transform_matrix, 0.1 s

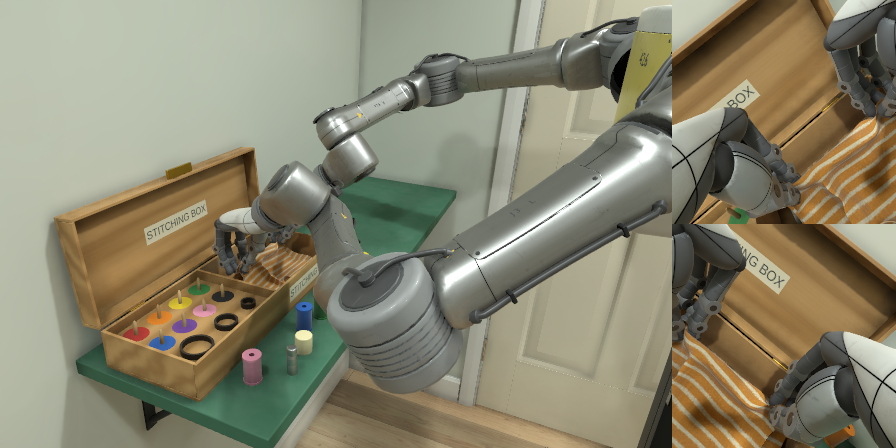R 703 -45 66, 21 3 -98, 98 5 21, 0, tips 18 45 133, 24 59 135, 6 59 135, -11 54 132. L 716 92 68, 19 -7 -98, -94 26 -20, 0, tips 17 -42 135, 26 -54 135, 6 -54 136, -12 -51 132. Base. Camera 296 808 498, 29 -87 -39, -95 -32 3
right matrix: -0.059 0.976 0.210 0.703 0.998 0.055 0.027 -0.045 0.015 0.211 -0.977 0.066; gripper: 0.000; thumb: 0.018 0.045 0.133; index: 0.024 0.059 0.135; middle: 0.006 0.059 0.135; ring: -0.011 0.054 0.132
left matrix: -0.270 -0.944 0.189 0.716 -0.963 0.262 -0.070 0.092 0.017 -0.201 -0.979 0.068; gripper: 0.000; thumb: 0.017 -0.042 0.135; index: 0.026 -0.054 0.135; middle: 0.006 -0.054 0.136; ring: -0.012 -0.051 0.132
base: 0.000 0.000 0.000

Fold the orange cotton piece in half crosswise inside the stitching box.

right matrix: -0.056 0.963 0.265 0.711 0.998 0.050 0.028 -0.046 0.013 0.267 -0.964 0.060; thumb: 0.019 0.057 0.128; index: 0.023 0.051 0.132; middle: 0.006 0.056 0.133
left matrix: -0.272 -0.931 0.243 0.725 -0.962 0.258 -0.087 0.091 0.018 -0.258 -0.966 0.061; thumb: 0.020 -0.063 0.128; index: 0.022 -0.043 0.131; middle: 0.006 -0.047 0.133; ring: -0.012 -0.052 0.132
